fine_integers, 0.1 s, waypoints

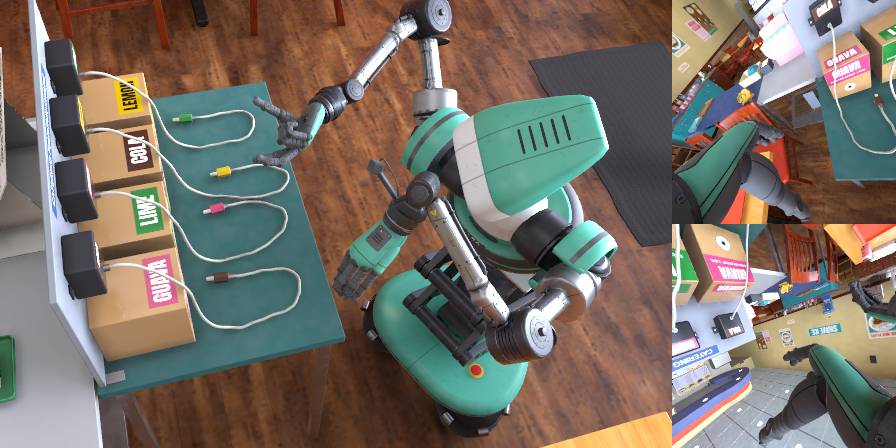R 516 -343 426, 83 -38 41, 53 76 -37, 96, tips 15 -12 123, 24 105 124, 6 106 125, -10 41 67, -22 39 60. L 506 -31 301, 0 0 -100, -100 0 0, 96, tips 15 12 123, 21 -106 124, 4 -106 125, -13 -107 122, -28 -104 102. Base. Camera 1030 405 1457, -40 -39 -83, -77 64 6
51578,-34254,42617,92,11780,-7508,9600,1503,-1225,12300,2393,10541,12434,607,10632,12533,-1019,4051,6657,-2160,3925,6037,50640,-3065,30072,22211,-22207,37,9600,1508,1198,12309,2108,-10568,12423,399,-10622,12529,-1253,-10688,12155,-2814,-10440,10220,0,0,0

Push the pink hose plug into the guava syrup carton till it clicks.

51318,-29723,35573,-8016,9592,-9386,9600,1492,-1200,12307,2312,10563,12425,594,10632,12533,-1051,4098,6665,-2149,3888,6077,50698,-3083,30049,22219,-22202,-1,9600,1508,1198,12309,2108,-10568,12423,399,-10622,12529,-1253,-10688,12155,-2813,-10440,10220,-22,8,-1
